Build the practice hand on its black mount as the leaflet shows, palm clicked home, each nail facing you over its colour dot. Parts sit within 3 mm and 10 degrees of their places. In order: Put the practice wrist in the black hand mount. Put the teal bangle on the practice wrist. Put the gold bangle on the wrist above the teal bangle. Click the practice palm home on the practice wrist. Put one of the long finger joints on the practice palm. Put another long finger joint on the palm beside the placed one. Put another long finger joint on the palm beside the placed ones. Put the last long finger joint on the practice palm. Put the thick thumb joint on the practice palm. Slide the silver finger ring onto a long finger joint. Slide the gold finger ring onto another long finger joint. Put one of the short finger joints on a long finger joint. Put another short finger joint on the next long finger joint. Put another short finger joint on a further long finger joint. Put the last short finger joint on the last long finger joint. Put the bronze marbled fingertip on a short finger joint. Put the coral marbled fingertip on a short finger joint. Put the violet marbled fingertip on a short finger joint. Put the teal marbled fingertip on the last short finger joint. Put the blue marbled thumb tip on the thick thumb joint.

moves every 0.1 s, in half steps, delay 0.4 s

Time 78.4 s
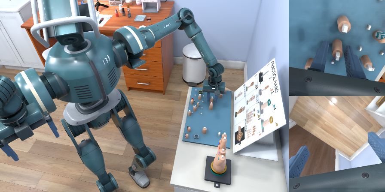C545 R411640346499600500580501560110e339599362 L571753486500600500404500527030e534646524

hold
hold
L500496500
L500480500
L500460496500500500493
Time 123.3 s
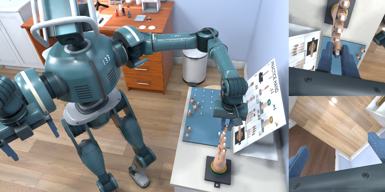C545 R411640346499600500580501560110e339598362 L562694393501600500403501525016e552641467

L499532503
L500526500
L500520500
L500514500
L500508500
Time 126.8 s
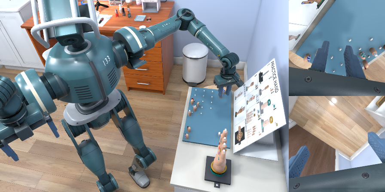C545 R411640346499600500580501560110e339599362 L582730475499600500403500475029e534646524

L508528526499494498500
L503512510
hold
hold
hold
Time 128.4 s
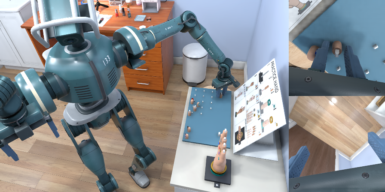C545 R411640346499600500580501560110e339599362 L586755496500600500408500460029e537647520

hold
hold
L500496500
L502480499500502500493
L499462494500504500504
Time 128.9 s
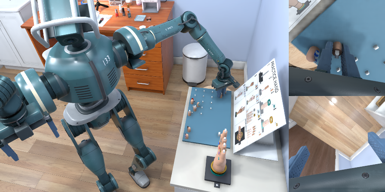C545 R411640346499600500580501560110e339599362 L585755496500600500408500460017e537648520

L492444474501508502500
L490432453501512502500
L484428435500516500500
L483430425500516500500
L482432419500516500500
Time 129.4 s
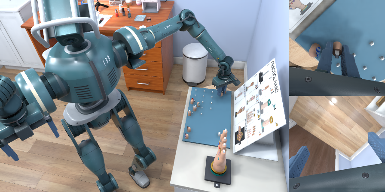C545 R411640346499600500580501560110e339599362 L585749495500600500407500463016e536646522

L480436415501518502500
L480438415501518502500
L480440415498518501500
L479440413498518501500
L479442411500518500500
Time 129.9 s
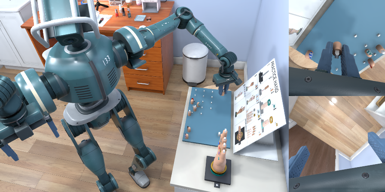C545 R411640346499600500580501560110e339599362 L581730476501600500403501477016e533644525

L478444409500516500500
L479446411500516500500e534498446
Re500496500 L478448409500518500500e534490437
L477450407501518502500
L478450409500516500500
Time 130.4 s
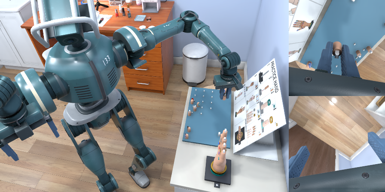C545 R411640346499600500580501560110e339599362 L575713451501600500400501494016e539646517

L477452407498518501500
L477454405498518501500
L476458404500518500500
L476462401500518500500
L477470403500516500500e505480407
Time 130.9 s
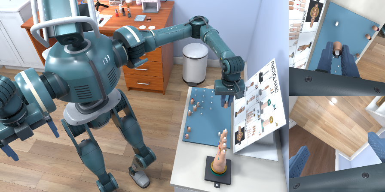C545 R411640346499600500580501560110e339598362 L570698426501600501401501510016e548644500

L477484403497516499500
L477498407497516499500
L484518435500512500500
L493532467500508500500
L500524491
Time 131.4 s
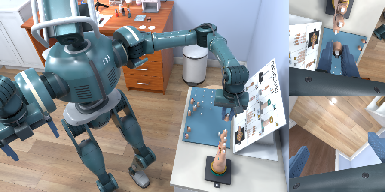C545 R411640346499600500580501560110e339598362 L564688399500600501404500527016e553640475

hold
L500500500500502500500
hold
L500500500500500500500
L501504502
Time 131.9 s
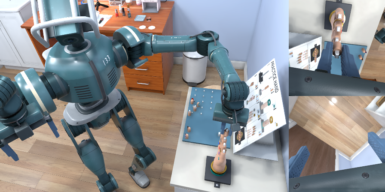C545 R411640346499600500580501560110e339599362 L561692387500600500406500535016e552641461

L498518501
L498532501
L500532500
L500526500
L500520500
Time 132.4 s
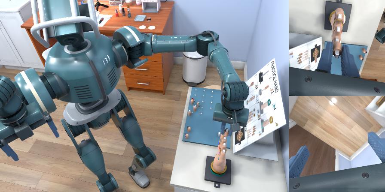C545 R411640346499600500580501560110e339599362 L561693387500600500406500535016e552641461

L500516500
hold
hold
hold
L500502500500500500510
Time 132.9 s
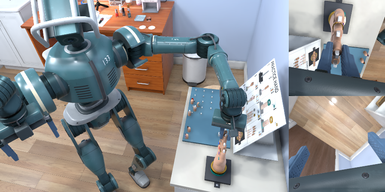C545 R411640346499600500580501560110e339599362 L561701387500600500406500535016e552644461

L500502500500500500507
hold
L500500500
L500488500
L500468500
L497450511
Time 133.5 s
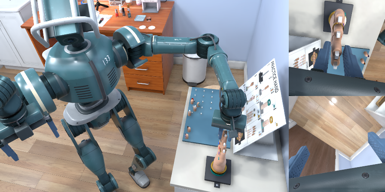C545 R411640346499600500580501560110e339599362 L561701387501600500406500535023e552644461

L492442534500498500500
L484458562500496500500
L476490584
L474516597500496500506
L475532599e492508601
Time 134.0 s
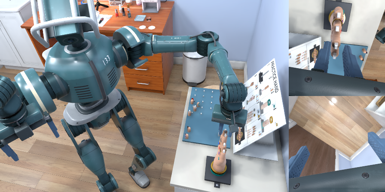C545 R411640346499600500580501560110e339599362 L560693389501600500406500535023e552642462

L475542594501498502500
L474548593501496502500
L476552592
L477554589503496501500
L476558587
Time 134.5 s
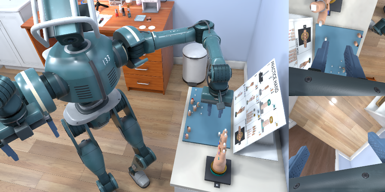C545 R411640346499600500580501560110e339599362 L554695413501600499405501532029e552642485

L476562584500498500500
L480564582500496500500
L479568581
L479572576500498500500
L481574573500496500500
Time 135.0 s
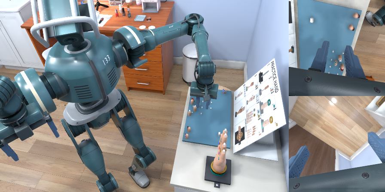C545 R411640346499600500580501560110e339598362 L547710437501600500404501529029e544646509

Re498500501 L484580566e474498531
L484584557500498500500
L489576541500496500500
L493560525
L498538508
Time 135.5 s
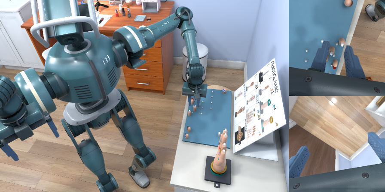C545 R411640346499600500580501560110e339598362 L541730459501600500403501526029e533644525

L499516503
hold
hold
L497514499
L495528498
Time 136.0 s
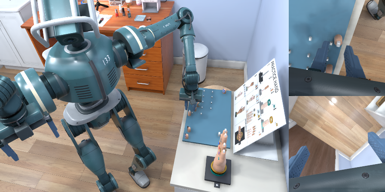C545 R411640346499600500580501560110e339598362 L539746466501600500403500524029e533645525

L495536498
L499536498498500501500
L500528500
L500516500
L500506500
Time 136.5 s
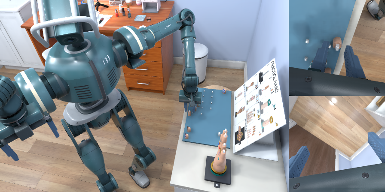C545 R411640346499600500580501560110e339598362 L538750466501600501403501524029e535646523

hold
hold
L500500500500500500482
hold
hold
hold
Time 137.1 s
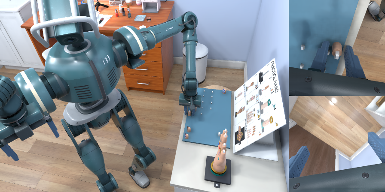C545 R411640346499600500580501560110e339598362 L538755466500600500403500524029e538648519

hold
L500500500500500500493
L500490500500500500504
L501472497
L503454485
L508438466
L514428448
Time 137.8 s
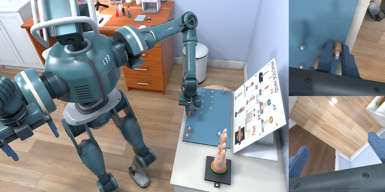C545 R411640346499600500580501560110e339598362 L538755466500600500403500524016e538648519

L517424437
L518422430
L515424429
L516426427
L518428426
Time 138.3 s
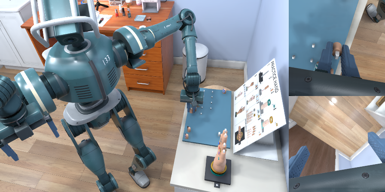C545 R411640346499600500580501560110e339598362 L540742459500600500403500524016e536646522

L520430425
L517430424e534490435
L519430423e532484427
L520432422e525484426
L519434420e522482421
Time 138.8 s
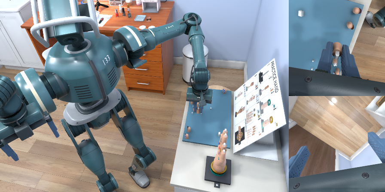C545 R411640346499600500580501560110e339598362 L545720440500600500403500524016e543647512

L518436418
L519438416
L521442415
L523450411
L521458408
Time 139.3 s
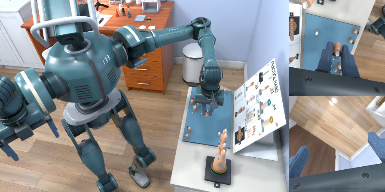C545 R411640346499600500580501560110e339598362 L550703420500600500403500524016e550643493

L521480410
L519512420
L514536444
L509546472
L505536493
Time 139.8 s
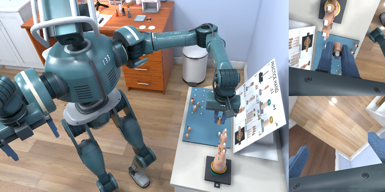C545 R411640346499600500580501560110e339598362 L556686394500600500403500524016e552638468

L502518499
Le500494500
L500500500502500499500
hold
hold
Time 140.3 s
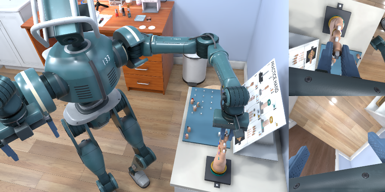C545 R411640346499600500580501560110e339598362 L560693381500600500403500524016e550640455

L500518500
L498534501
L498536501
L500528500
L500520500
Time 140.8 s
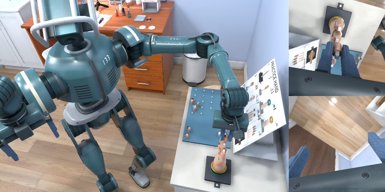C545 R411640346499600500580501560110e339598362 L560693381501600501403501524016e550639455

L500514500
L500508500
hold
hold
L500500500500500500510
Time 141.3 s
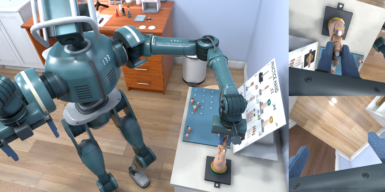C545 R411640346499600500580501560110e339598362 L559701381501600501403501524016e550643455

L500500500500500500507
hold
hold
L500496500
L500478500
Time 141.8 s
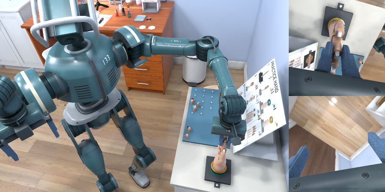C545 R411640346499600500580501560110e339598362 L559702381501600501403501524021e551643455

L499458503
L497438515500504500500
L495430535500508500500
L492454567500510500500
L489490591500512500506
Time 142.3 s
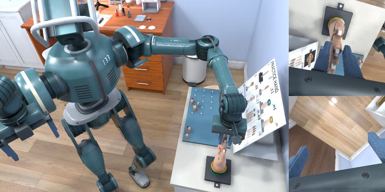C545 R411640346499600500580501560110e339598362 L559699381501600501403501524023e551642455

L489518598500512500500
L487534599501512502500
L488546596501512502500
L489552594501512502500
L489554591501512502500
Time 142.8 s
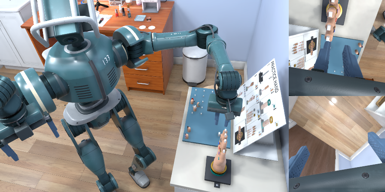C545 R411640346499600500580501560110e339598362 L557688397501600500405502533023e552638469

L488556589502512499500
L489560587502512499500
L488560585501512502500
L490562584501512502500
L490564584500512500500
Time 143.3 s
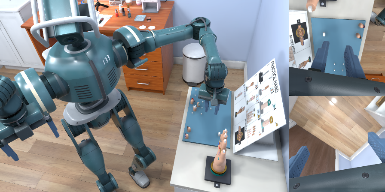C545 R411640346499600500580501560110e339598362 L554702423501600500410501543029e550644495

L491564581500512500500
L491566581500512500500e460498555
Re500504500 L490568579500512500500e460500550
L490570579500510500500
L491570574500510500500
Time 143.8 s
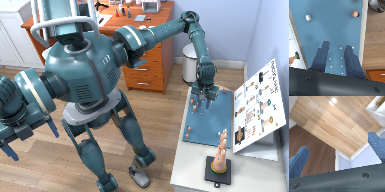C545 R411640346499600500580501560110e339598362 L550719447501600500416501554029e540646516

L492570571500512500500
L494556551500510500500
L496540530
L498522513500502500500
hold
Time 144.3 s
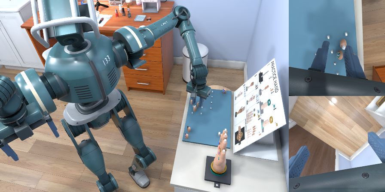C545 R411640346499600500580501560110e339599362 L547739468500600500422500563029e530645529

hold
hold
hold
L500514500
L500528500500502500500
L500534500
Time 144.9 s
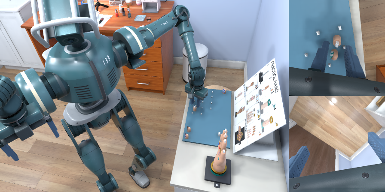C545 R411640346499600500580501560110e339599362 L546746474500600500425500566029e529644529

L500534500
L500524500
L498514501
L500508500
hold
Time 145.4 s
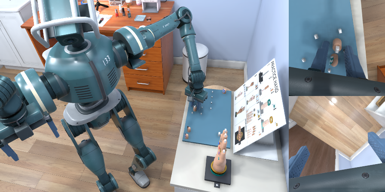C545 R411640346499600500580501560110e339599362 L546752474500600500425500566029e532645527

hold
L500498500500500500482
hold
hold
hold
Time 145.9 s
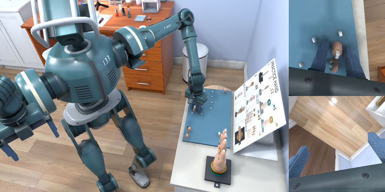C545 R411640346499600500580501560110e339599362 L546755474500600500425500566029e534646524

L500498500
L500482500
L500462496500498500494
L502444478500494500500
L505432460500492500500
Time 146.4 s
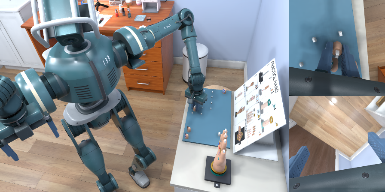C545 R411640346499600500580501560110e339599362 L546755474500600500425500566016e534646524

L507426443500490500500
L507426434501490502500
L507426427501490502500
L508430424500490500500
L509432422500490500500
